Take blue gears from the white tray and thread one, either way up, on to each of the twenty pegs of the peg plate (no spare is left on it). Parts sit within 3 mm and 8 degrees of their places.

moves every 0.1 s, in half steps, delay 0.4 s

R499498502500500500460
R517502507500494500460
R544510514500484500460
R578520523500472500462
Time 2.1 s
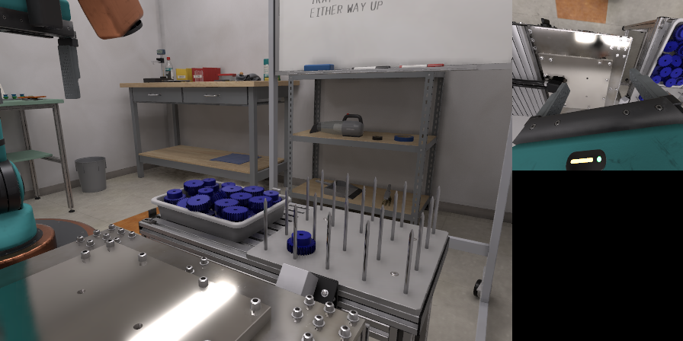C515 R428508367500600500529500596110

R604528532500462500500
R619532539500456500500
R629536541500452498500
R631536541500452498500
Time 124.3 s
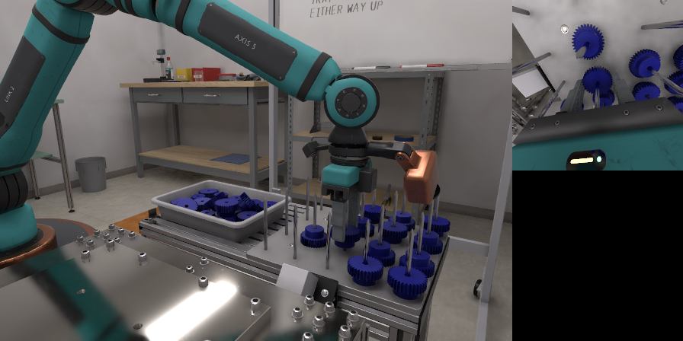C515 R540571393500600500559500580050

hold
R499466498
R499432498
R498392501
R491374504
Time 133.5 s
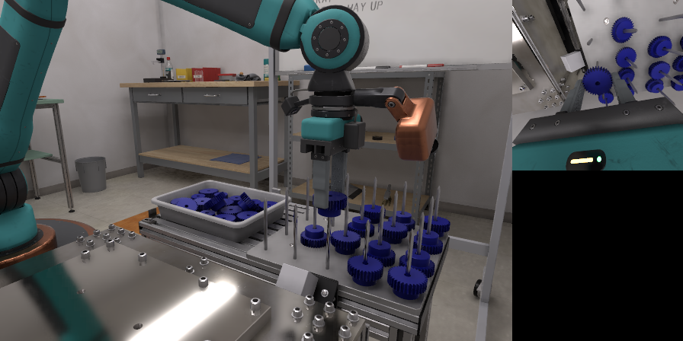C515 R529549377500600500559500581050

R497584502
R497564502
R500544503500500500514
R500524503500500500508
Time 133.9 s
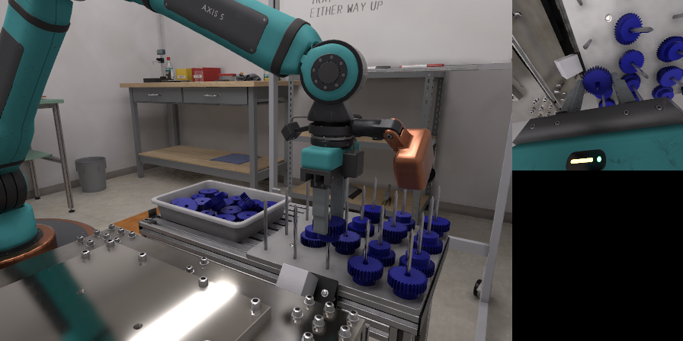C515 R529561377500600500559500581050

hold
R498502501
hold
hold
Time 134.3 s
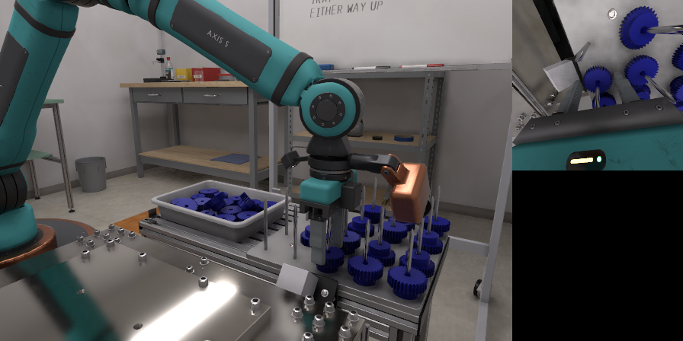C515 R529572377500600500559500581064

hold
R498466501
R498434501
R498394501
R495372504
R487368512
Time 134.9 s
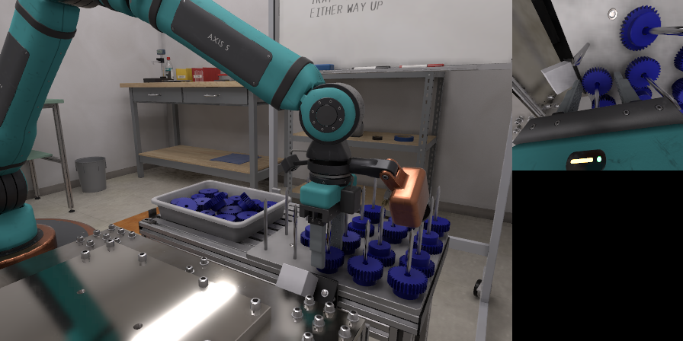C515 R529573377500600500559500581058

R471376528498500497500
R446410554495498489500
R425444577490494483500
R408474592488492476500
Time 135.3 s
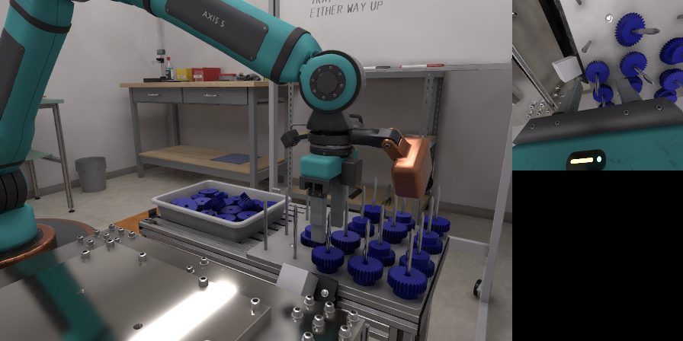C515 R529559377500600500559500581058

R402488595485492474500
R400496598486494473500
R399500599486494474500
R400508599487494473500
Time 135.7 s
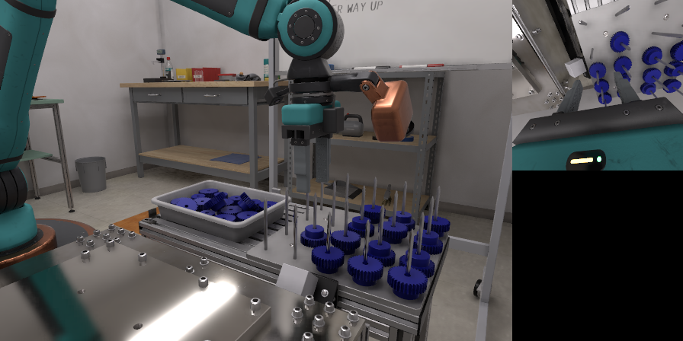C515 R522543384505600497558499581058

R402512598485492472500
R401518597486492471500
R402520598486492473500
R401522597487492473500
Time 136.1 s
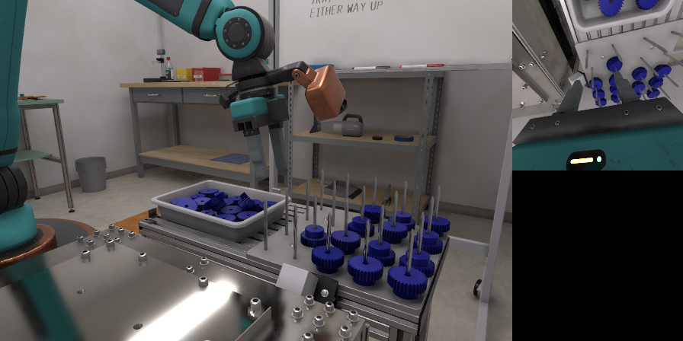C515 R506542400520597490555498584058

R404524595487492475500
R409522592488492474500
R415522586489494476500
R423518575491494481500
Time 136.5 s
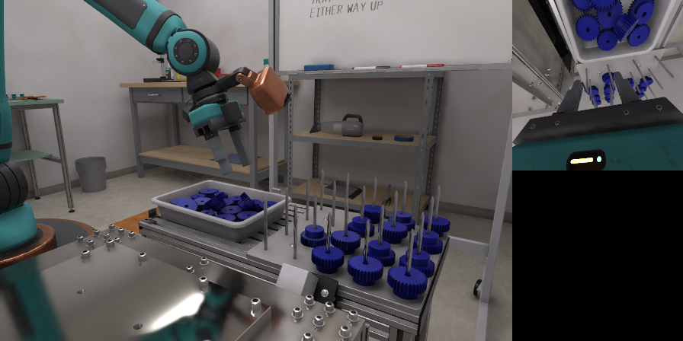C515 R490545416536592482550497586058

R436516565494496487500
R455512545497498492500
R474506526
hold
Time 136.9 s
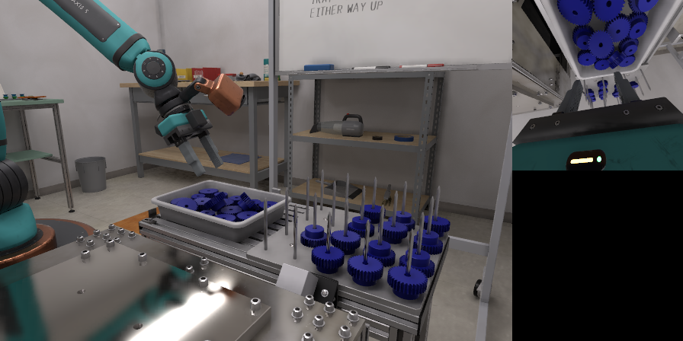C515 R475549431550583477546496589058

hold
hold
hold
hold
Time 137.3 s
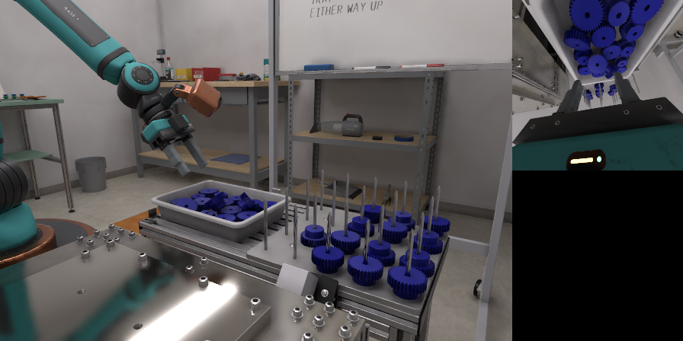C515 R467551440556579475545496589058

hold
hold
R498500498
hold
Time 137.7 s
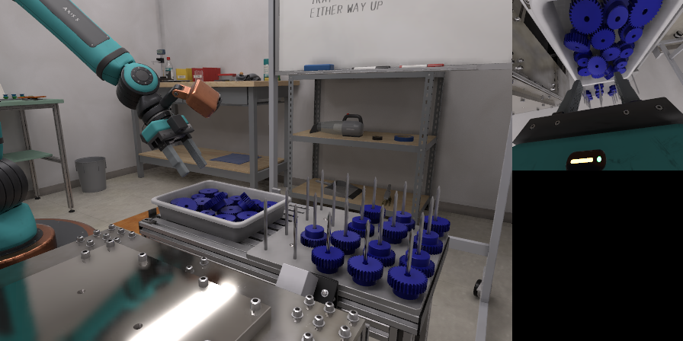C515 R466551440556579476545496589058

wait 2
R500500498498498500500
R506508496492488503500
R511516493485476507500
R517524491479468509500
R520528489476464513500
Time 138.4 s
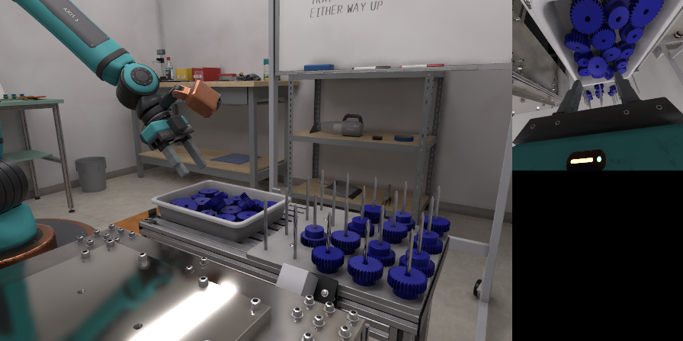C515 R466552440556579476545496589058

R518528490474464512500
R519528489475464513500
R521530490479468510500
R524534489483474508500
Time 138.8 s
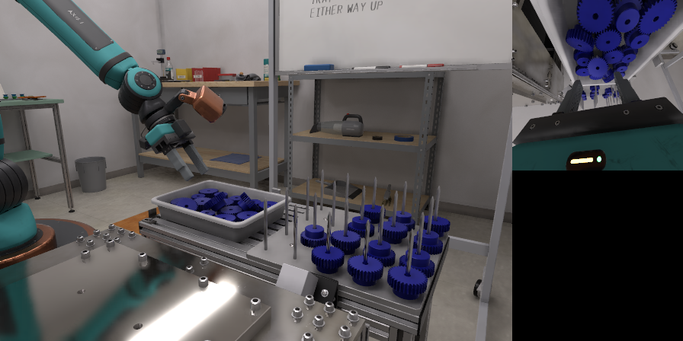C515 R468555439556580476533506594058

R527538489
R527540488
R523536489
R519528490
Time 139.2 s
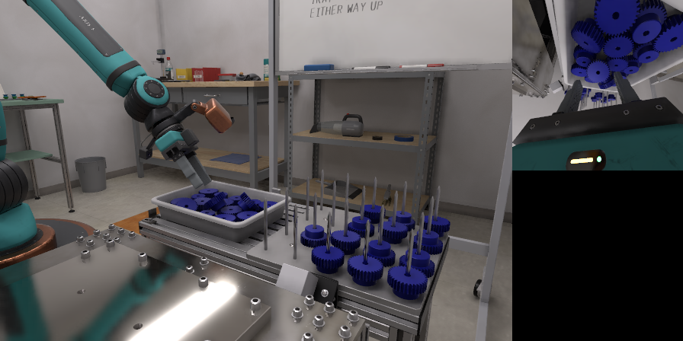C515 R472560437555580476513520597058

R512516495
R505506497500500500500
hold
R500498500500500500484
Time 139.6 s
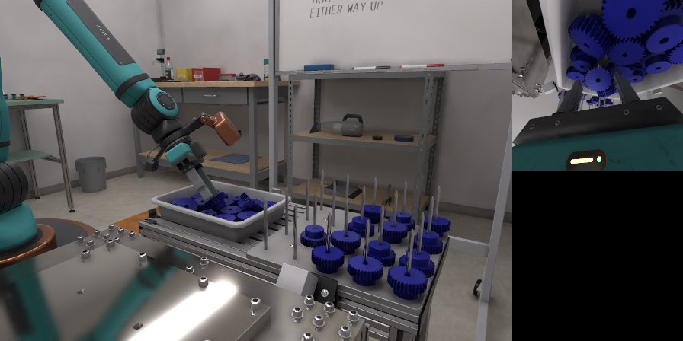C515 R476567435555580476508524597058

hold
hold
hold
R498498500
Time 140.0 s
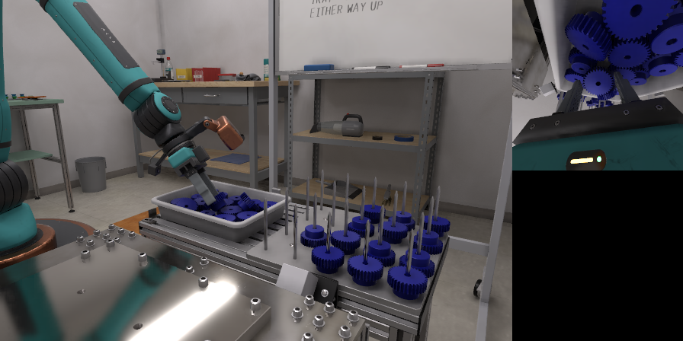C515 R477568435555580476508524597058

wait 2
R498480500
R498460500
R498432500
R500418500501502502500
R506416499505506505500
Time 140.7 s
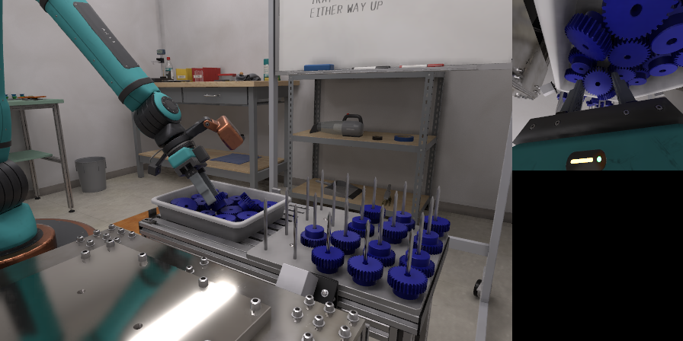C515 R477568435555580476508524597051

R510426500506510508500
R510452502
R505474503503504503500
hold
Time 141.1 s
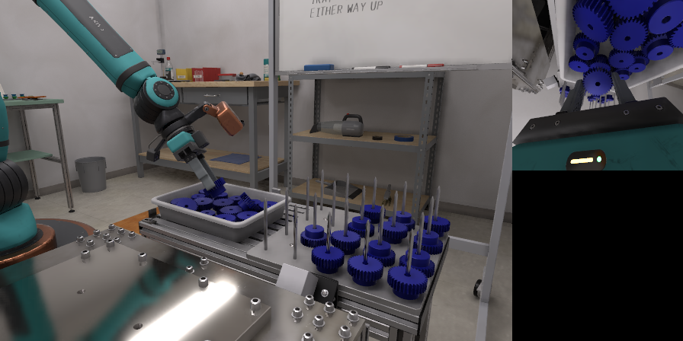C515 R477558434554581476508524597051

R498494500
R498496500
hold
R508488500502504502500
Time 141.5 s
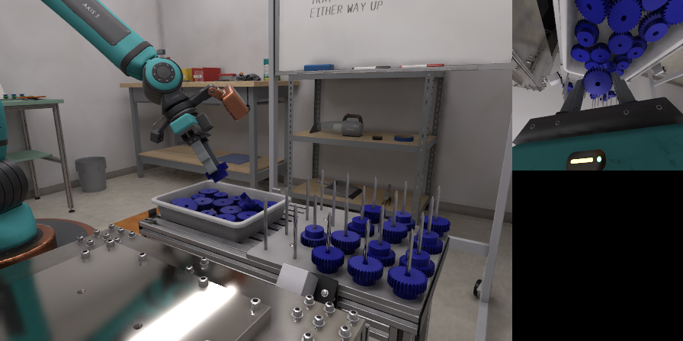C515 R479551435551583476511521597051

R529472499507508507500
R555462500512516512500
R585460500515522517500
R607468501519526521500
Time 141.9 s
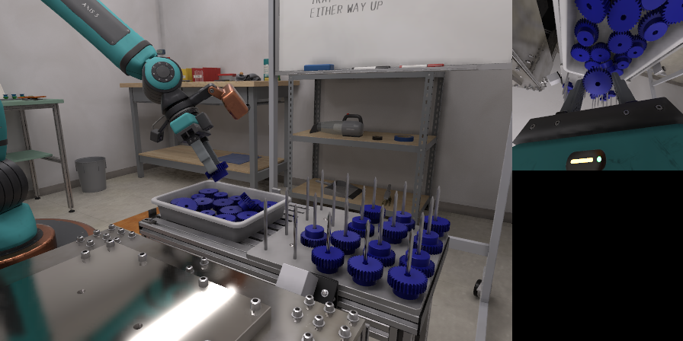C515 R479550435551583476511521597051

R619476499520526522500
R624486500521528523500
R624494501520528522500
R626500502519528523500
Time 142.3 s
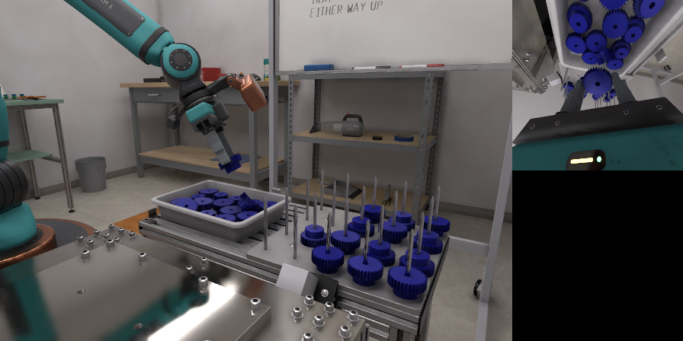C515 R489545434542588477519516597051

R625502501519528522500
R626502501520528521500
R626502502520528522500
R625502503521528521500
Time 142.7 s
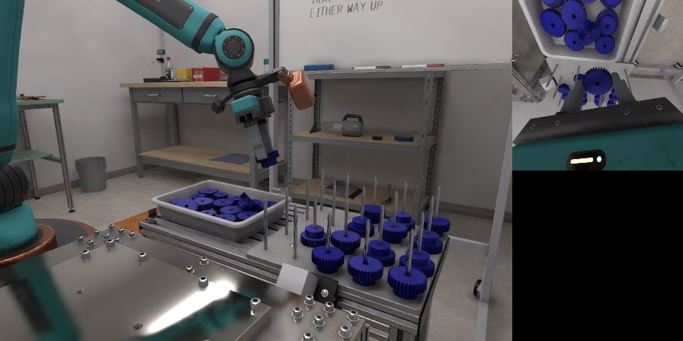C515 R509543435526595483533508594051

R623502502521528522500
R611502501517524518500
R591500500511516512500
R562500501507508507500
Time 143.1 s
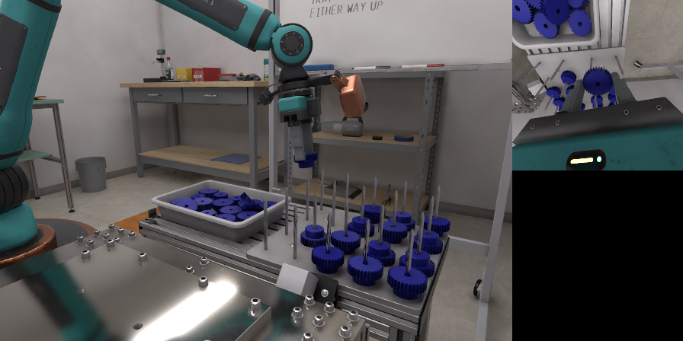C515 R530544435511599491547503588051

R533496499504504502500
hold
R502496499
hold
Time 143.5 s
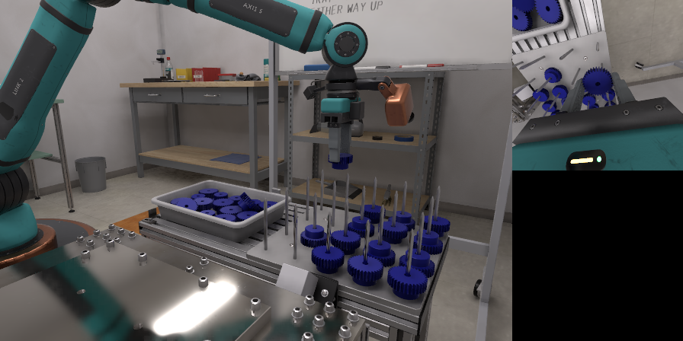C515 R548545435501600499558501581051

hold
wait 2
R499508498
R499518498
R499526498
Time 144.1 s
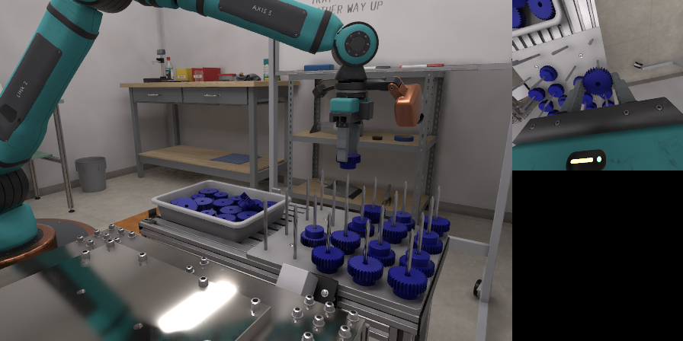C515 R551545435500600500559500581051

R497530500
R497538500
R497550500
R499570498
R499584498
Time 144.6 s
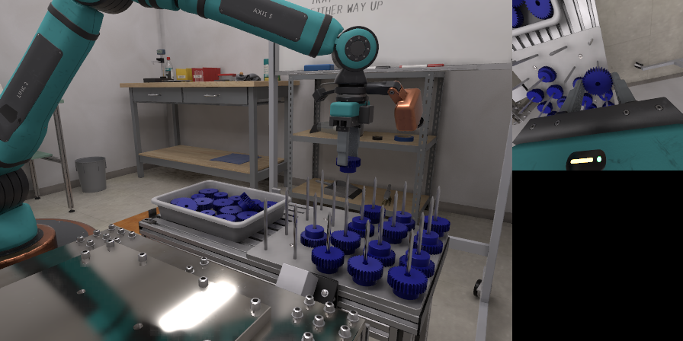C515 R551547435500600500559500581051

R497590500
R497582500
R497562500
R497542500499500498514
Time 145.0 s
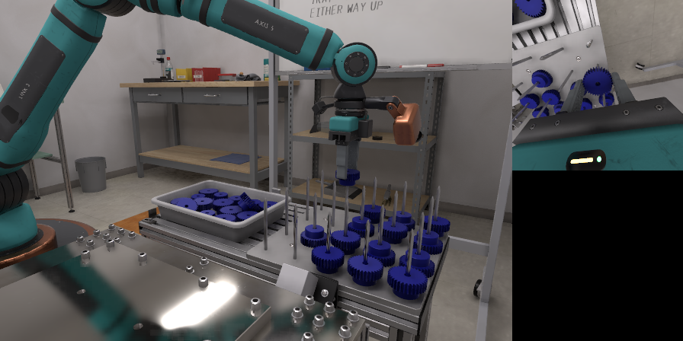C515 R551555435500600500559500581051

R497522500500500500508
hold
hold
hold
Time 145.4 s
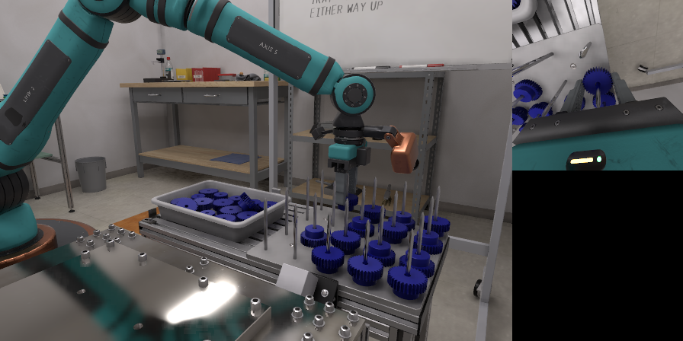C515 R551570435500600500559500581051

hold
R499466498
R499434498
R499394498
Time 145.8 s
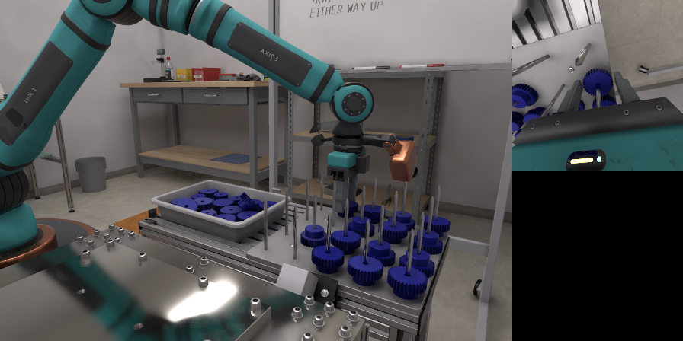C515 R551573435500600500559500581059

R492374499
R467382492500492500500
R435408486500482500500
R409442479500468500500
R395470477500460500500
